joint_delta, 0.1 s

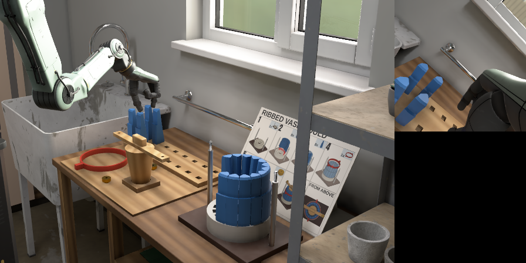R joints -15 14 92 -23 -73 27, 667 90 225, 3 -11 -99, 97 -23 6, 22, tips 20 27 149, 20 85 150, 8 52 89, -13 48 79. Torso joints 831. Camera -701 -1155 814, 75 56 -35, 59 -80 0

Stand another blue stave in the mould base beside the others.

R464541427476518555499t500500500i500499500m500500500r500500500
